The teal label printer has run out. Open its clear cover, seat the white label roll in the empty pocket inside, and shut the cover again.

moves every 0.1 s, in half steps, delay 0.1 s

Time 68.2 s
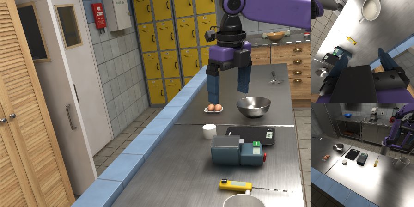C519 R535565417492599509416498446094e601535410

hold
R505504507500506502500
R511510519499516504500
R522518537498530510500
R532528556498544514500
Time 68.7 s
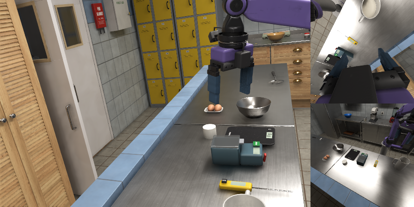C519 R536566420490599509411495454094e603535410

R540538569496552517500
R546546576493556519500
R548550576491558520500
R548550576491556520500
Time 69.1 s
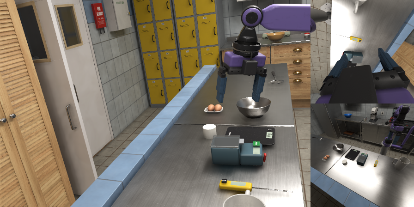C519 R545576436480597510402481493094e617537409

R547552574491554520500
R549554572489554520500
R547556572489554520500
R547558572487552520500e499508478
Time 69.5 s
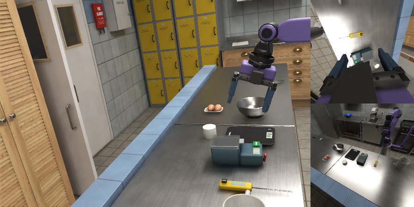C519 R556588452470594513412467536094e626540405

R547560570485552520500
R544560568483552521500
R542562569481554521500
R542564569479554521500
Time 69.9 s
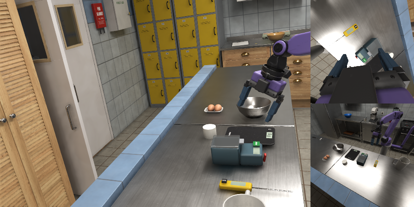C519 R566601468460591515440462571094e625541402

R540566567475556524500
R538566565474558526500
R534566564472560526500
R529562558468560529500
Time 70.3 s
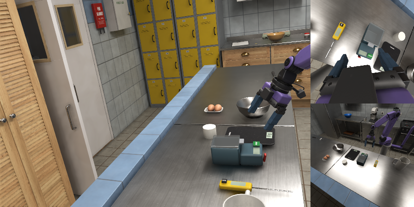C519 R574616483450585517484472595094e620538413

R519556550466556529500
R512550541468552527500
R504540530476538518500
R497528519489516508500
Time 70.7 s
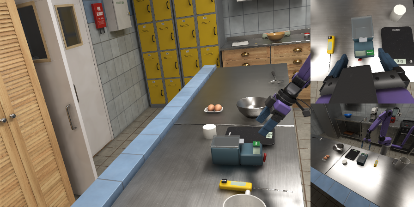C519 R578628493441578519528498596094e618535433

R494518511
R495512505502500500500
R496506503
hold
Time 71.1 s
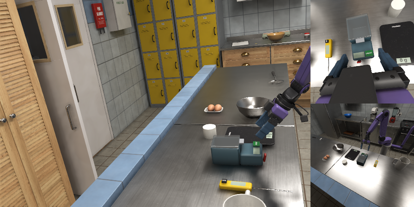C519 R577632495440578520531500595094e617535441

hold
R498502500500500500488
R486510502
R471520506500500500470
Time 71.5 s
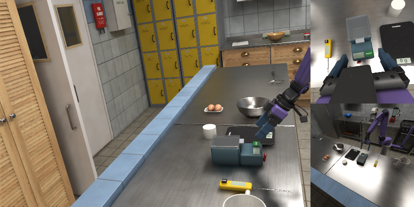C519 R577633495440578520531500595094e617535442

R461528510
R459534510500500500460
R461536508
R467532509
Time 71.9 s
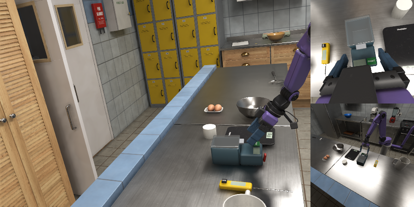C519 R568639497440578520531500595094e612537450

R473528508
R479524507
R488514504
hold
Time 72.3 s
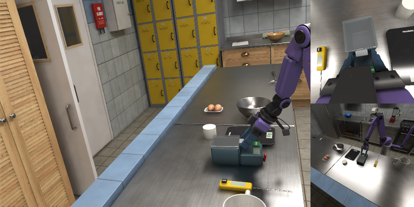C519 R563645499440578520531500595054e606541457

hold
R502498500500500500478
hold
R500500500
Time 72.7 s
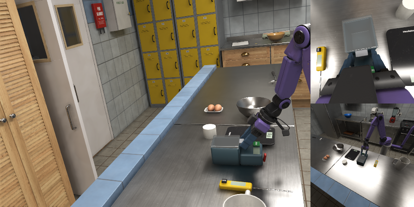C519 R563645499440578520531500595054e605541458

hold
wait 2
R500498500500502500495
R500488500
R498474502500500498500
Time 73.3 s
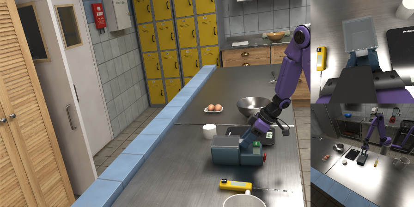C519 R563645499440578520532500595036e605541458

R492454503499500496500
R487440506499500496500
R477434507499500496500
R469434511499500496500
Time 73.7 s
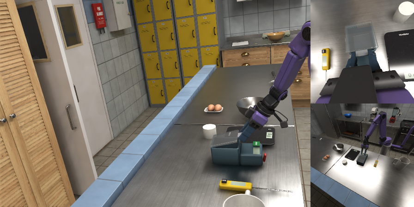C519 R561636499443580519532500595036e608537449

R460440514497500496500
R454446515497500496500
R450454517499500496500
R446462518499500496500
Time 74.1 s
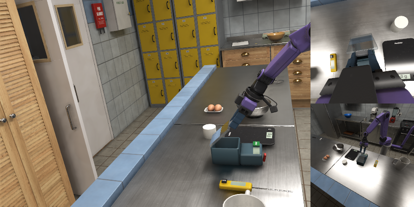C519 R553623502447583518532500595036e607536442

R440470521499500496500
R436476521499500496500
R434486522499500496500
R436496521499500496500
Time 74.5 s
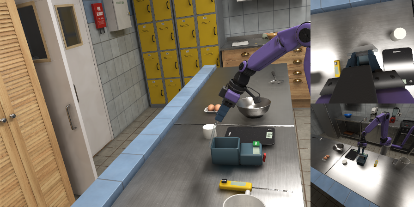C519 R541616506450585516531500595036e600538445

R450502517
R463506511500500500522
R481504507
hold
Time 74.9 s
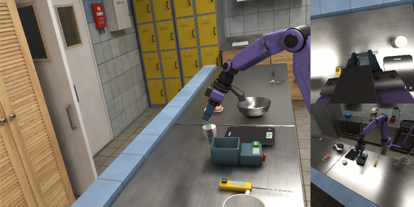C519 R529616510453587516532500595036e593541450

hold
hold
hold
hold
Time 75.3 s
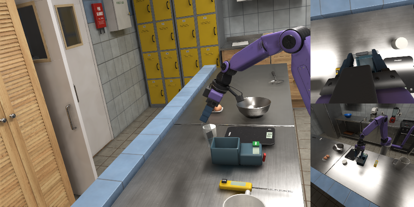C519 R529616510452586516531500595058e592541450

hold
R514496496
R531492491500502498503
R558490494500508498500
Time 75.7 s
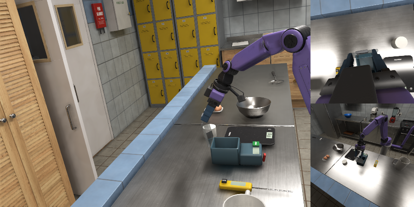C519 R531615509452586516532500595058e593541450

R579494499500516500515
R584508520502526500500
R573526544502534500512
R550542567502536502500
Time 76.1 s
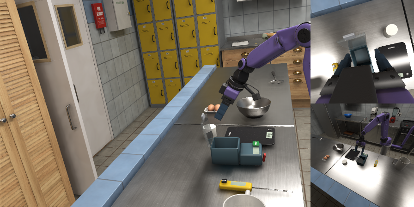C519 R547616512456586524546499589084e601538445

R529552585504534501509
R507554592505534503500
R490552595505534505500
R478550594505532505500
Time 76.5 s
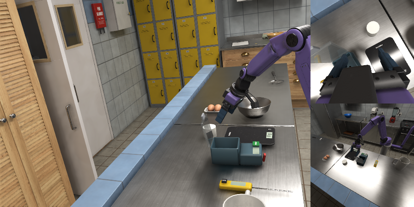C519 R552627531462585537568498574094e598541456

R469548591505530505500
R466546586507530507500
R466540572507528507500
R475530548505518505500
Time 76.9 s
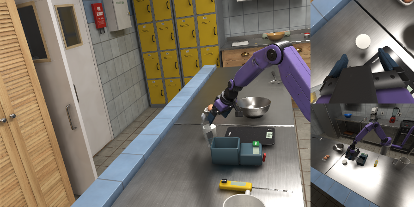C519 R546638550468582548583499556094e589553470

R484520527
R490512514
R493506507
R496504503
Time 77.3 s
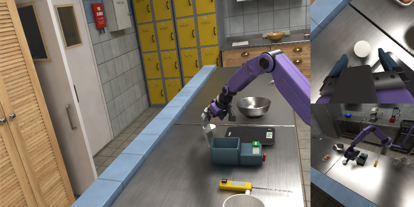C519 R543642556469580551586500551094e585560475

hold
R498500500
hold
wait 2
R495514509500500500494
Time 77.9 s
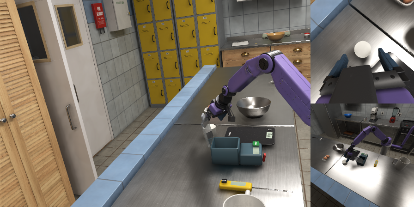C519 R542643556469580551586500551094e584560475

R490528518500500500486
R489536522
R487538522
R489534520
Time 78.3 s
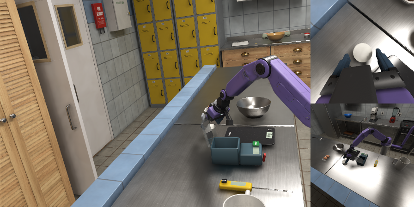C519 R540649560469580551586500551080e583565479

R490526516
R493514509
hold
R500500500
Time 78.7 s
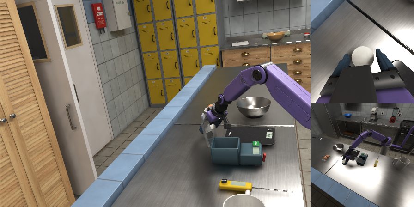C519 R538654563469580551586500551080e581571482

R500500500500500500477
hold
hold
hold
R500498500
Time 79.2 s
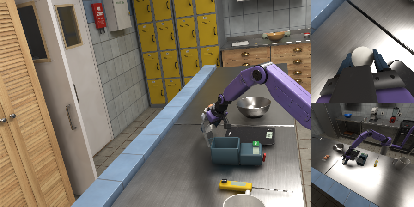C519 R538653563469580551586500551063e581571482

R503484495
R508466487
R519452467498508500490
R531446447496518499500
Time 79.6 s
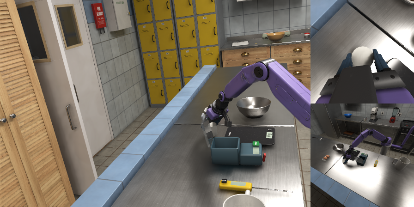C519 R540649560470580551586500551063e582568481

R536450432496524499500
R539456419496528499500
R538462412495530497500
R533466408495530497500
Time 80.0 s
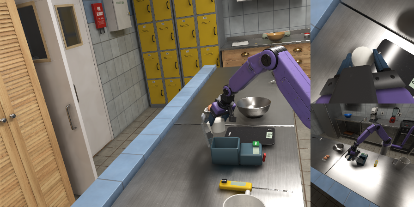C519 R548638544480582553594501534063e583555465

R529470407496532499500
R522472404498534498500
R513476407500534498500
R504480415502536498500
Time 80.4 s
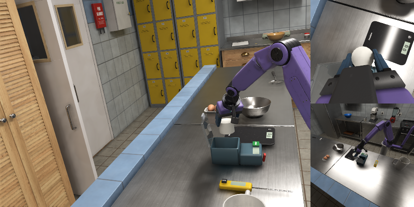C519 R553632524494583555599500511063e582548445

R493486428502538500500
R486490443504536499500
R482496460506534499500
R480500473506532499500
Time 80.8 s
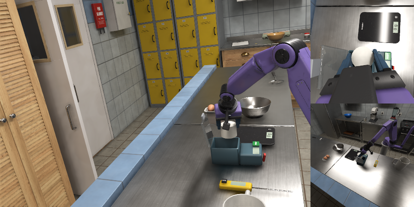C519 R551629509510582556599499483063e579546431

R478508485504522499500
R479514493502512500500
R490514498502504500500
R496510499
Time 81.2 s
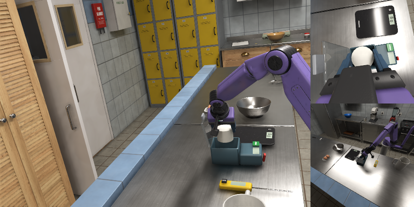C519 R547631506519580557595500469063e574549430

hold
hold
hold
R500520500
R500538500500502500500
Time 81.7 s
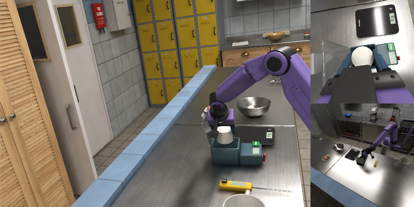C519 R547632506518580557595500469063e573550430

R500546500
R500544500
R502540500
R500538498
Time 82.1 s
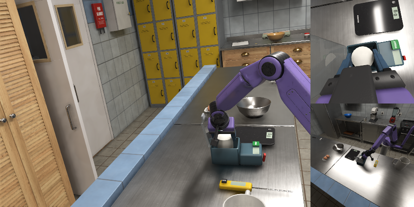C519 R547641506519580557595500468063e570554433

R500534498
R500532500
R500526500
R500520500
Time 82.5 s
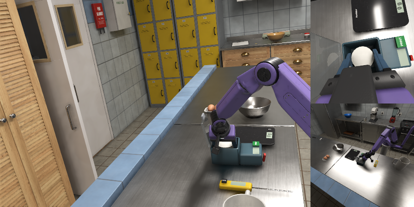C519 R547649506519580557595500469063e568558435

R500512500
hold
hold
R500500500
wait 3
R500500500500500500510
R500500500500500500504
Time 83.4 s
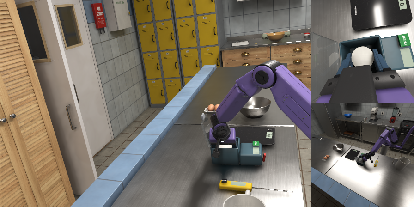C519 R547652506519580557595500469063e567559436

hold
hold
hold
R500500500500500500496
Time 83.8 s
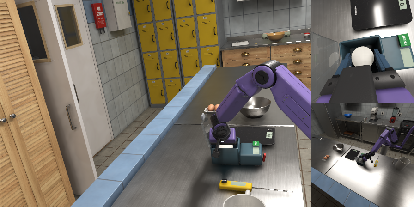C519 R547652506519580557595500469067e567559436

hold
hold
R500494500
R500478500
R500460500500500502500
